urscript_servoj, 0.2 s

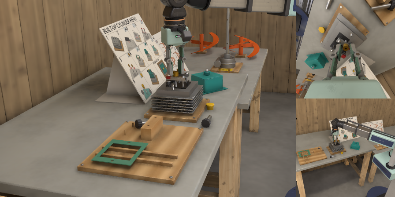R joints -42 96 121 121 0 -96 92, 565 470 131, 0 0 -100, 76 65 0, 25. Torso joints 604. Base. Camera 209 1633 446, 34 -88 -32, -94 -35 -4
servoj([-0.7399, 1.6808, 0.121, 0.121, 0.0004, -1.6830, 1.6006])
rq_move(188)
set_torso([0.604])
set_base([0.000, 0.000, 0.0000])

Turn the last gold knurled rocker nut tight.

servoj([-0.7404, 1.6808, 0.121, 0.121, -0.0011, -1.6828, 0.9204])
